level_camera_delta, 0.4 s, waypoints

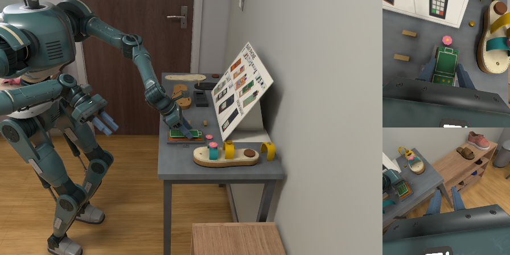R -236 604 894, 74 57 -34, -42 0 -91, 26. L 25 710 1060, 62 78 4, 5 1 -100, 51. Base. Camera 749, 3 55 84, 100 -5 0

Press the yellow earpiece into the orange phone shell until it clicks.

R500500500 L500495500500500500515
